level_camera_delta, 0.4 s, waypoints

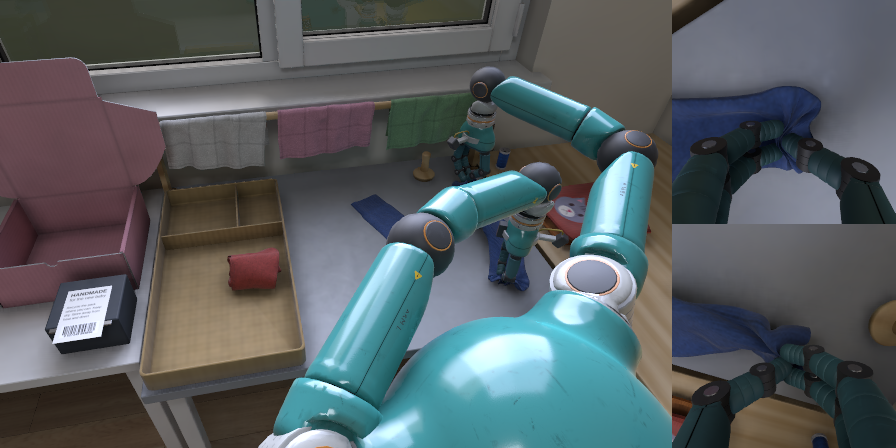R 320 648 922, 2 100 0, -55 1 84, 0, tips 0 -2 140, 12 5 144, -12 6 144. L 349 706 653, 0 100 1, -32 1 -95, 0, tips 0 7 143, 12 -8 144, -12 -8 144. Base. Camera 721, 0 65 76, 100 0 0

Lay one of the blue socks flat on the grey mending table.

R484482494500501500500t500520487i500482490m500481490 L496468502500500500501t500475484i500520490m500519490 B500500500
